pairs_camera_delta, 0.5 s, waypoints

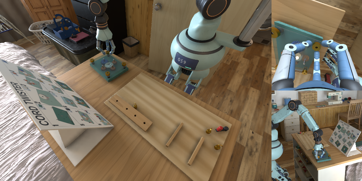R -181 -253 786, 1 63 77, 83 -44 35, 32, tips 0 -24 147, 21 12 147, -21 12 147. Base. Camera 1306, -2 -63 -78

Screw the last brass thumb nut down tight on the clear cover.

position x=+0 y=+0 z=+0 rotation rx=-0.3 ry=-43.3 rz=-53.0 grip=-1 thumb thumb_x=+0 thumb_y=-1 thumb_z=+0 index index_x=+0 index_y=+0 index_z=+0 middle middle_x=+1 middle_y=+0 middle_z=+0
